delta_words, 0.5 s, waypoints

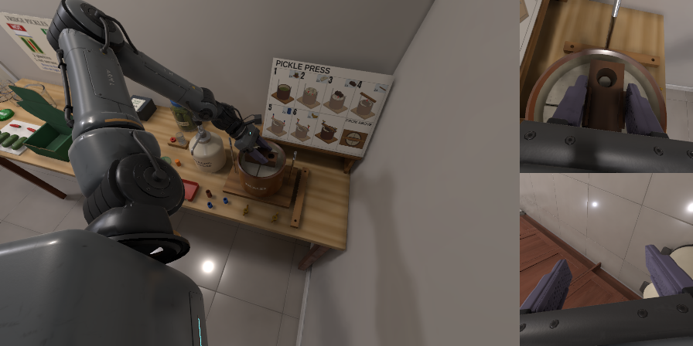R -145 952 -278, -64 77 -7, 76 64 11, 94. L 21 628 486, 68 71 -21, -29 0 -96, 48. Base. Head 75 57. Camera 1611, 0 84 54, 100 0 0

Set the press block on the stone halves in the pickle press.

R up 1 L down 10 tipaway 0 close 10 B500500500 E499500
